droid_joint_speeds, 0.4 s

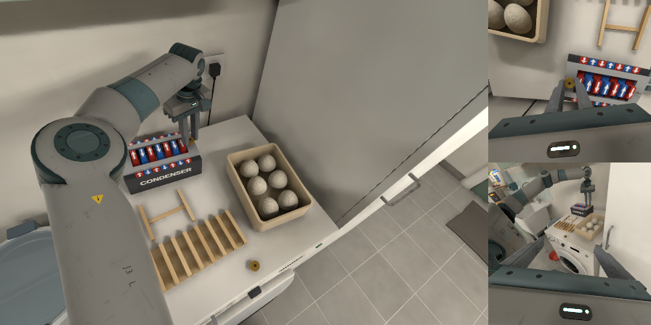R joints 15 65 36 129 -46 86 4, 362 -314 341, 23 87 -43, 85 -40 -34, 128. L joints 104 31 -113 58 109 -83 66, 767 328 113, -1 0 -100, -68 73 0, 25. Torso joints 660. Base. Camera 241 261 701, 59 -14 -79, -4 -99 14

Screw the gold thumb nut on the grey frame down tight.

[0.00, 0.00, 0.00, 0.00, 0.00, 0.00, 0.00, 0.00, -0.06, 0.02, 0.14, 0.01, -0.11, -0.06, -2.04, 0.91, 0.001, 0.000, 0.000, 0.000]
